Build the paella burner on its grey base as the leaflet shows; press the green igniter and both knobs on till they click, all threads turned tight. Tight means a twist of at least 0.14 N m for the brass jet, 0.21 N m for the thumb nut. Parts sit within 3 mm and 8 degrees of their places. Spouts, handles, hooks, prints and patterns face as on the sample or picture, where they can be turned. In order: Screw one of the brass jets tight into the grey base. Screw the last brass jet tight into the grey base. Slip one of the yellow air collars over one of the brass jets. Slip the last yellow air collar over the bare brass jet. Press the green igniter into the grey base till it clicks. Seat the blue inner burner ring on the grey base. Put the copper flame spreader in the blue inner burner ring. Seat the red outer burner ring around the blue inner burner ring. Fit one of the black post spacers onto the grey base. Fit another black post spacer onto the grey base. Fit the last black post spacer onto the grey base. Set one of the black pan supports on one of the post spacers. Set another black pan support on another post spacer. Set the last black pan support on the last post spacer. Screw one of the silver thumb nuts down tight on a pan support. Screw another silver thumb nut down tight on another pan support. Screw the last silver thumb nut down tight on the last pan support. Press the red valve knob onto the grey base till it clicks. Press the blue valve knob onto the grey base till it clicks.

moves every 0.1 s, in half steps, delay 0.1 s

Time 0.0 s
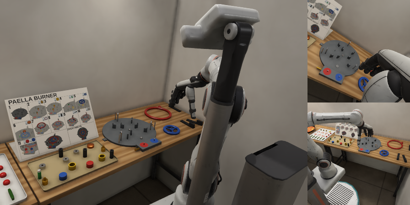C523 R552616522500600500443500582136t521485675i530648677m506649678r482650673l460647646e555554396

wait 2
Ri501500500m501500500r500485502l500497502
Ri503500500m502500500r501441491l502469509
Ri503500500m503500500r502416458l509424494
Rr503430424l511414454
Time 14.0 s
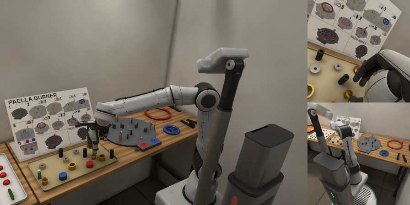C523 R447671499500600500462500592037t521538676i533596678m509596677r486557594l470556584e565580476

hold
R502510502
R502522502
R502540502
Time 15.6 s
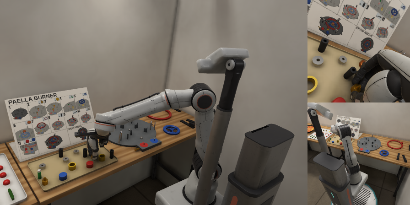C523 R448683499500600500462500593013t521551675i534586678m508584676r486557588l470557579e562581476

Rr499501496l500501497
R502496500
R502486500t502518494r500501496l500501497
R502472500
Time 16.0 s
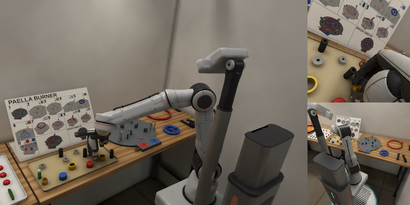C523 R448682499500600500462500593013t521550676i534585678m509583676r486558584l470558575e562581476

R502448502
R505430506r499502498l500501499
R510420519500498500500
R519424536500496500500
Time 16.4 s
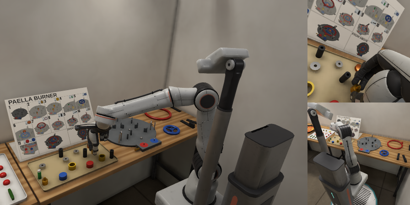C523 R448672499500600500462500593013t521550676i534585678m509583676r486559581l469559573e565580476

R532444563500494500500
R544472584500494500500
R549490596500492500500
R551494600500492500500
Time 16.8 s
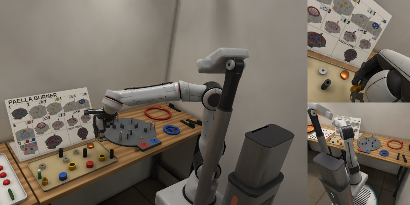C523 R454661512500600500458500591013t521550676i534585678m509583676r486560580l469560572e575579478

R551498600500492500500
R549498600502492500500
R551498600502492500500
R551498598502492502500
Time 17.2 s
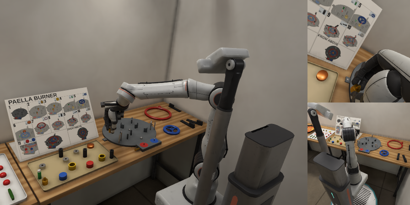C523 R465660533500600499452501588013t521550676i534585678m509583676r486560580l469560572e583578478

R551498600502492502500
R549498598502492500500
R551500600502492500500
R549504594502494500500
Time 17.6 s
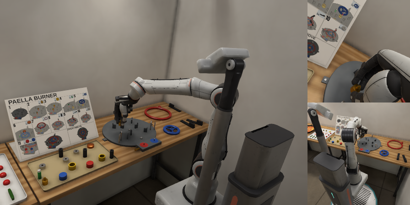C523 R476660555500600499446501584013t521550676i534585678m509583676r486560580l469560572e585578478

R542518583504494500500
R534534569
R524550544502498502500
R512556521502498502500
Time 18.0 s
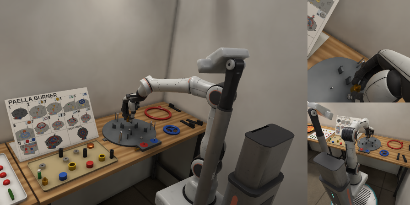C523 R485664573500600500442501582013t521550676i534585678m509583676r486560580l469560572e582578480

R507548507
R502532500
R502514498
R500502498500500500500
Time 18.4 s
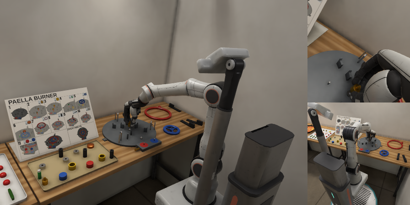C523 R486675576500600500442500581013t521550676i534585677m509583676r486560580l469560572e580578483

hold
R502498500
hold
R504502498502500500500
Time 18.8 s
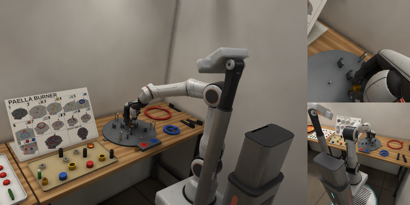C523 R486675576500600500442500581013t521550676i534585677m509583676r486560580l469560572e580578483

R506508495
R506510497502500502500
R504510500
R502508500
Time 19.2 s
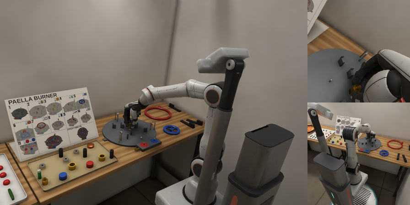C523 R487677576499600502442498581013t521550676i534585677m509583676r486560580l469560572e580578482

R502508498500502500500i498488496m499494498r500502499
R502504498500512500500
R500504500500522500500
R500498500500526500500
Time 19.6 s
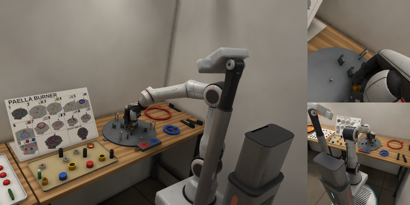C523 R487679575499600501447499585013t521550676i534585677m508583677r486561579l469560572e580578482

R500496500502524500500
R500496500502514500500
hold
hold
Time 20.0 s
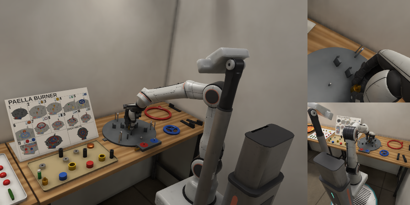C523 R487679575499600502459498591013t521550676i534585677m508583677r486561579l469560572e579579483

R500498502500502500500t502514495i498492497m500496498
Rt501505498i499497499m500499499
R502494500t500499500i500501500m500501500
R502492500i500502500m500502500
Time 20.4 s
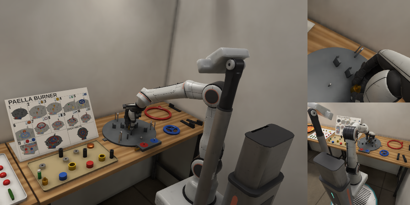C523 R487679575500600502460498591015t521548676i533585677m508583676r486561579l469560572e579579483

R498488502498500500500t500499500i500502500m500502500
R495488507496498500500t500499500i500502500m500503500
R487492515t500497500i500503500m500504500
R482496522
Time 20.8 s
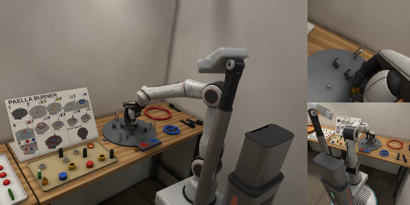C523 R486677576499600500459500591022t520543676i534588678m508586677r486561579l469560572e579579483

R480498520t502502499
R479500514t503508498
R479500516t504514497
R484502522t503518496
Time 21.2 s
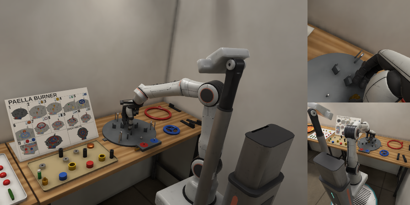C523 R482676579500600499459500591037t521531678i533590677m508588677r486561579l469560572e575579487

R495502529502500500500t500520496
R507502530t497515496
R518500524t496508498
R525498514t498496502i500501501m500502501r500499502l499500503
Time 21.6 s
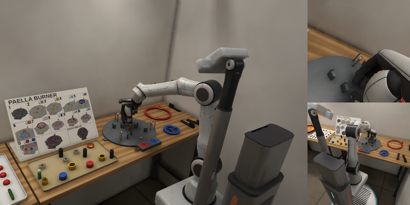C523 R481677585500600500459500591016t522551673i533590677m508588677r486561579l469560572e571580490

R528498499t499491503r501497509l500497507
R525498488t500490503i500501500m501502501r500498506l501495507
R518498480r500496506l502497507
R510500475t500490503m500501500r500498505l502499504
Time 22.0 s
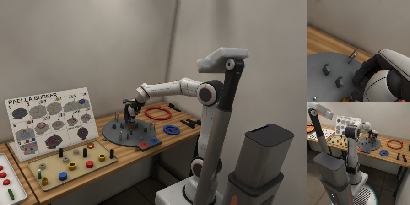C523 R486676584500600501459499591020t520550674i533591678m509590678r486558587l469555580e575579487

R502502474t501488503m500501500r500498504
R494502474t503485503l500500501
R486504477t506483504r499501502l500500501
R480508482t509484504
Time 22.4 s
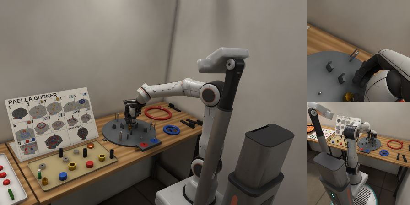C523 R486676581500600501459499591026t514544675i534591678m509591678r486556591l470555583e576579486

R479508490t512488503r500501501
R478510498t514494502
R481510510t511501500
R486504517t505505499
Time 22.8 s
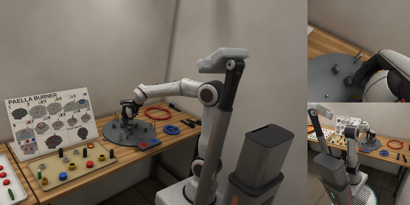C523 R482677579500600500459500591040t526530678i534591678m509591678r486557592l470555583e575579487

R494498523t501507499
R504498526t498508499
R516498523t495508499
R528498516t492507499
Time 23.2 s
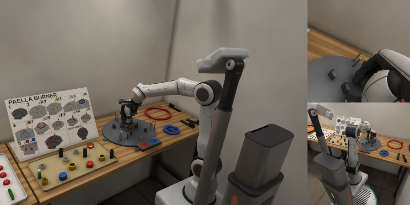C523 R481677585500600500459500591031t533539677i534591678m509591678r486557592l470555583e572580490

R532498503t489504499
R531498489t488499500
R520500478t490496501
R514504475t491491502
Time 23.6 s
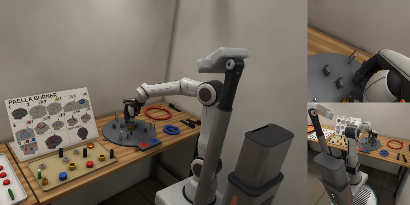C523 R486676585499600501459499591019t523551674i534591678m509591678r486557592l470555583e574579488

R504504474t496488503
R496502476t500488503
R488502479t504487503
R482504484t508489502
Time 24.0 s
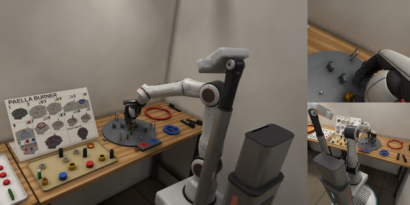C523 R486676580500600501459499591027t511542676i534591678m509591678r486557592l470555583e576579486

R479506492t511492502
R478508500t514497501
R481508508t515503501
R483508516t513509500
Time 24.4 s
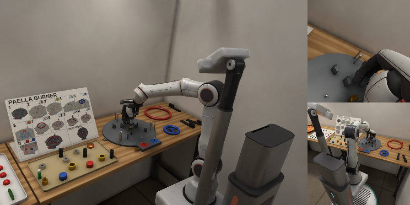C523 R481676580500600500459500591042t521528678i534591678m509591678r486557592l470555583e574579487

R492506525t507513499
R505500528t501512498
R516498523t497509498
R525498514t494506499
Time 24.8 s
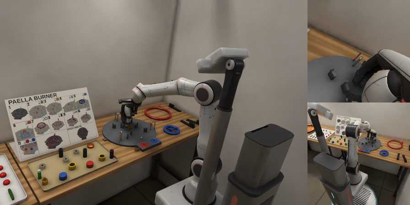C523 R481677584500600500459500591029t531541677i534591678m509591678r486557592l470555583e571580490

R530500501t493502499
R529498489t494499500
R520500480t494495501
R512498475t493490502
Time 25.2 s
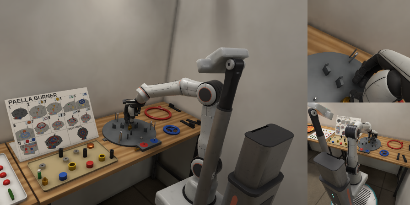C523 R486677584500600501459499591016t523554673i534591678m509591678r486557592l470555583e575579487

R501498472t496486503
R494498474t499485504
R486502479t503483504
R482506484t507484504
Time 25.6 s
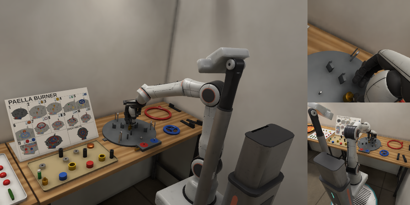C523 R486676581500600501459499591023t513547675i534591678m509591678r486557592l470555583e576579486

R479508490t510487503
R478508496t513492503
R478510506t515498501
R483510516t512505500
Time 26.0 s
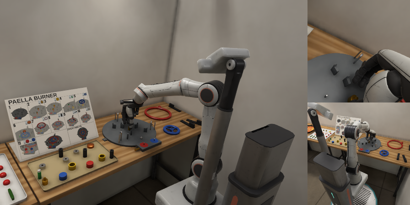C523 R481676580500600500459500591042t523528679i534591678m509591678r486557592l470555583e574579488

R492504525t506509499
R505498528t500510499
R516498523t497509499
R526498516t493508499
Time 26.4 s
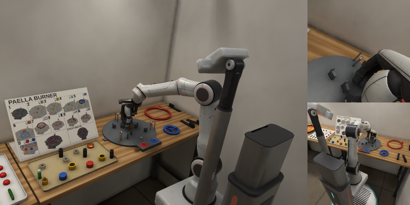C523 R480677584500600500459500591033t532537678i534591678m509591678r486557592l470555583e571580490

R532498503t490506499
R531498489t488500499
R520500478t490496500
R512502475t490492501
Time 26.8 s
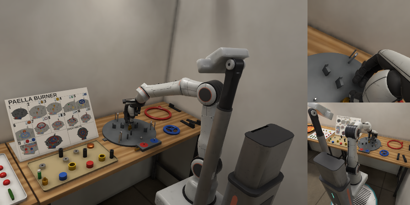C523 R486677584499600501459499591017t523553674i534591678m509591678r486557592l470555583e575579487

R504504474t493487503
R498504474t498485503
R497504470t502484504
R499504470t506485503
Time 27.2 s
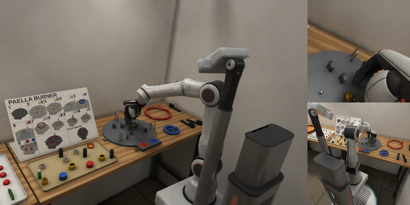C523 R486676580500600501459499591026t512544675i534591678m509591678r486557592l470555583e577579485

R500506478t508489503
Rt506498501
Rt503505499r500500501
Rt501507499l500500501
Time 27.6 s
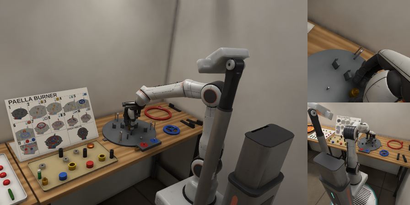C523 R486677577500600500459500591034t521536678i534591678m509591678r486557592l470555583e578579484

Rr500500502
Rt500503500
hold
R500498498
hold
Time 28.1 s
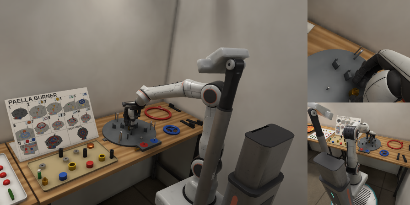C523 R486677577500600500459500591030t521540677i534591678m509591678r486557594l469555584e578579484

Rt500502499
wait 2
R495498507
R487496511
R481496512
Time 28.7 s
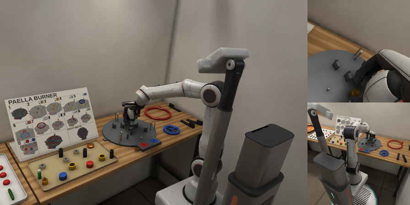C523 R485677577500600500459500591032t520538677i534591678m509591678r486557594l469555584e577579485

R479498510t502507499
R479500516t502510499
R484500524t501511498
R493502529t499511498
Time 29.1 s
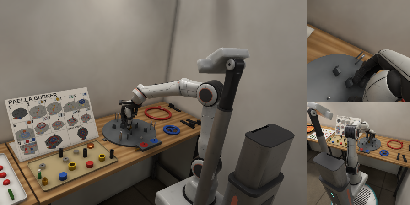C523 R480677580500600500459500591030t524540677i534591678m509591678r486557594l469555584e573580488

R505502532
R519500528t496504499
R530498519t498498500
R534498501t499495501
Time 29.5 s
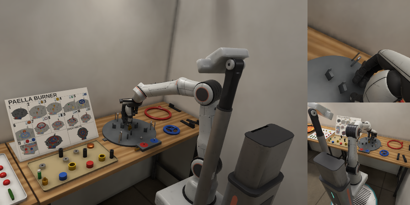C523 R483677586500600500459500591023t521547675i534591678m509591678r486557594l469555584e572580490

R531498487
R520498476t500495501l501500500
R509500471t501494501
R499502470t502493502
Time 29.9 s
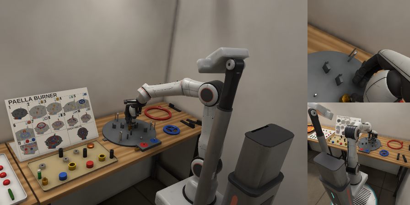C523 R487676583499600501459499591023t519547675i534591678m509591678r486557594l470555584e576579486

R492504475t504491503
R484506479t505490503
R480506484t508491502
R475506492t510493502
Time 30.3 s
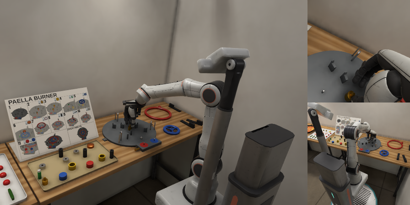C523 R485676579500600501459499591030t515540677i534591678m509591678r486557594l470555584e577579485

R476508502t510498501
R477504512t505503500
R484500520t501505499
R492498527t499506499
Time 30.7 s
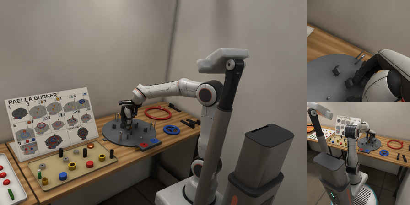C523 R480677580500600500459500591035t526535678i534591678m509591678r486557594l470555584e573580488

R503498532t498505499
R521498532t496505499
R538498525t494504499
R548498500t495502500
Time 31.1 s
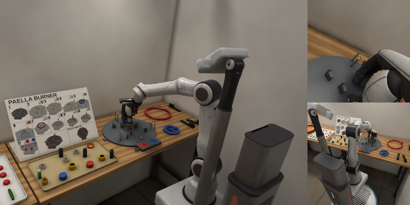C523 R482677587500600500459500591028t525542677i534591678m509591678r486557594l470555584e571580491

R546498474t496500500
R528498455t498499500
R507498449500498500500t500498500
R495500462500488500500
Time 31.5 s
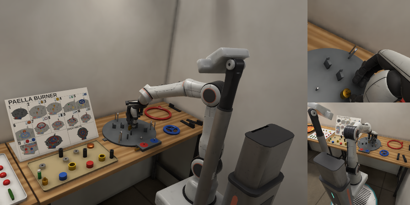C523 R489677581499600501459499591027t521543676i534591678m509591678r486557594l470555584e578579485

R492502481500480498500
R493504491498474498500
R493504493498474500500
hold
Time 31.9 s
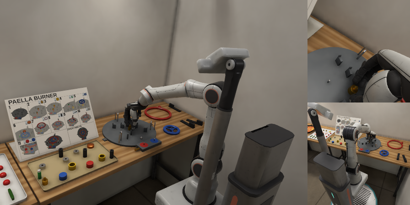C523 R487678576500600501445500584029t521541677i534591678m509591678r486557594l470555584e580579483

R500500498
hold
R502498500500498500500
hold
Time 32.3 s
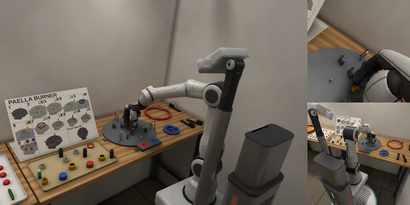C523 R487678576500600500442500581029t521541677i534591678m509591678r486557594l470555584e580579483

hold
R502500500500502500500t500503500i500498500m500498500
Rt500505500i500496500m500495500
R502502498500502500500
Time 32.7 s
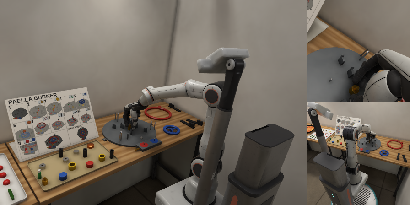C523 R487678576500600500442500581026t521543677i534590678m509590678r486557594l470555584e580579483

Rt500504500i500496500m500495500
R500498500t500504500i500496500m500495500
Rt500504500i500496500m500495500
Rt500499500i500501500m500495500
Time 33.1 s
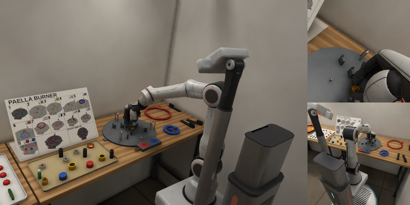C523 R487678576500600500443500582017t521547677i534586678m509584678r486557594l470555584e580579483

Rm500495500
R502500500t502517495i499492498m499494497r500500498l500500499
R502500498500504500500t503531490i498485496m499489494r500500496l500500496
R502500498500514500500t502523493i498489497m499492495r500500496l501501496
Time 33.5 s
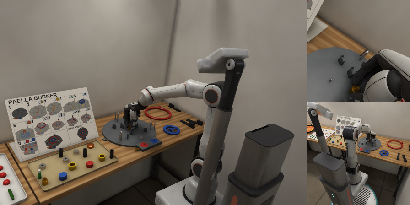C523 R487678576500600500443500582012t521549676i534584678m508580677r486557592l470556583e579579483

R500500498500524500500t502524492i498489496m500492496r500500496l501501496
R500500498500534500500t504528490i497486495m500490495r500500496l501501496
R500500500500540500500t505532488i497484494m500488494r500500496
R500500500500540500500t507535485i496483493m499485492r500501496l500501497
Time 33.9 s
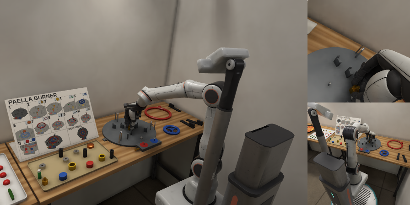C523 R487678575500600500460500592011t519550676i534584678m509581677r486557587l470557578e579579483

R500500500500534500500t508539483i496481492m499483491r499501496l500501497
R502500500500520500500t509541481i496481492m499482490r499501496l500501497
R502498500500508498500t510541482r499501496l500501497
Rm498481490
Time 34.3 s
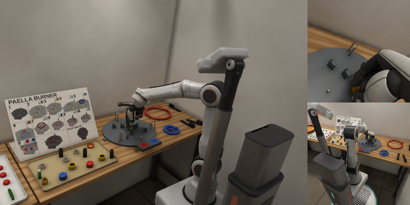C523 R487678575500600501479499598011t518550676i535583677m510582677r486558582l470558575e577579484

Rr500502498l500501498
R502498502500504500500
R502498502500516500500t512540482i495481492r500502499
R500498500500530502500
